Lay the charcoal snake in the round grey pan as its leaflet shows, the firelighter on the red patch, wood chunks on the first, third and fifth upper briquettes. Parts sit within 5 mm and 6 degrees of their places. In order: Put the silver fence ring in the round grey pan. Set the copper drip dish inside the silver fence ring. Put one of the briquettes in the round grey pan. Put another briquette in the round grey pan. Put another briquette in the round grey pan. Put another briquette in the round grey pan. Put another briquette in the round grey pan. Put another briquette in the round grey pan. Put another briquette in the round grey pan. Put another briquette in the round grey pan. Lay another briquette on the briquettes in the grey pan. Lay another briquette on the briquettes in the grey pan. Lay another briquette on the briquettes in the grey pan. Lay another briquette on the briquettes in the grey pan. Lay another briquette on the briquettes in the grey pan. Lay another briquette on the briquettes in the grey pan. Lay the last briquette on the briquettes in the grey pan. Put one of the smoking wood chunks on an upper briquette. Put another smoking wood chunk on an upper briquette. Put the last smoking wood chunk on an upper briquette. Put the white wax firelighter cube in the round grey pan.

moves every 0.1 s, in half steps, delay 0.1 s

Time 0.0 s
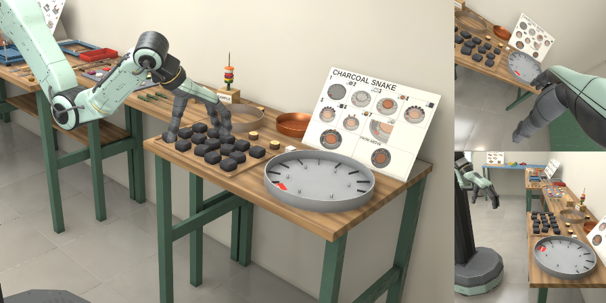C525 R484637571500600500587500550115t519487648i527625649m505626650r484626645e403630589

hold
B500500498
B500500492
B500500483
B500500474
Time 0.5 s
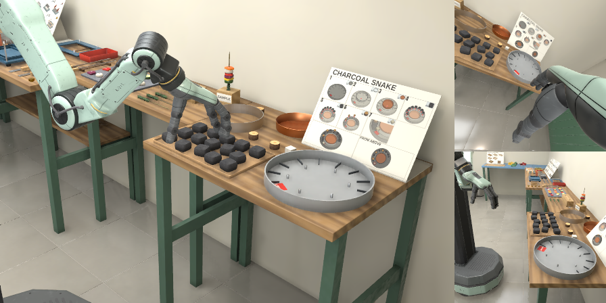C525 R483637568500600500587500549115t519487648i527625649m505626650r484626645e402630589

R499500497 B500500467
B500500460
B500500454
R498500499 B500500448
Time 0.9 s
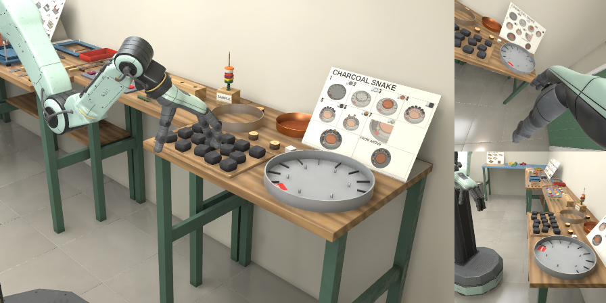C525 R477637552500600500592500539115t519487648i527625649m505626650r484626645e399630582

B500500444
B500500440
B500500437
B500500436
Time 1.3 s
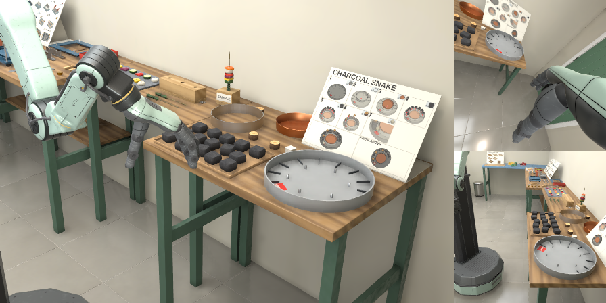C525 R464637527500600500598500522115t519487648i527625649m505626650r484626645e393630571

B500500435
B500500435
B500500437
B500500439
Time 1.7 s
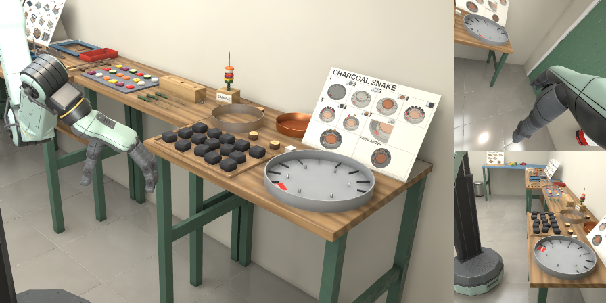C525 R444637503500600500600500502115t519487648i527625649m505626650r484626645e383630560

B500500443
B500500448
B500500453
B500500459
